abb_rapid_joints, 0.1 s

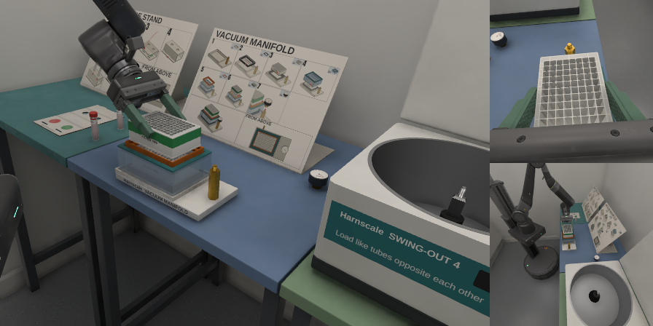R joints -44 41 97 118 -68 134, 444 161 958, 51 -64 -58, -78 -62 0, 82. Torso joints 489. Base. Camera 368 -595 1281, 29 84 -47, 96 -28 9
MoveAbsJ [-43.9,40.8,97.4,118.3,-67.6,134.3], vmax, fine, tool0;
g_MoveTo 82.4;
Set_torso [489.1];
Set_base [0.0,0.0,0.0];

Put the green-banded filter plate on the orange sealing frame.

MoveAbsJ [-43.9,41.3,97.4,118.1,-67.4,134.8], vmax, fine, tool0;
g_MoveTo 73.3;
Set_base [0.1,0.0,0.0];
